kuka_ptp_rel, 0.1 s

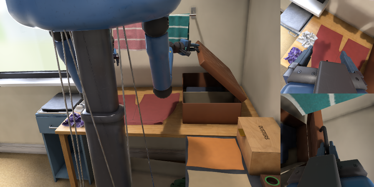R joints 3 12 114 -55 -64 -41, 609 -411 1169, 62 -77 -16, 0 -20 98, 16. L joints -23 10 136 -27 -114 25, 490 144 1105, 57 21 -80, 34 -94 0, 94. Torso joints 728. Base. Camera -977 -334 1516, 91 18 -38, 16 -98 -8

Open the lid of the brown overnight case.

R: PTP_REL {A1 0.31, A2 0.15, A3 0.19, A4 0.39, A5 0.01, A6 -0.46}
R: GRIP(14.6)
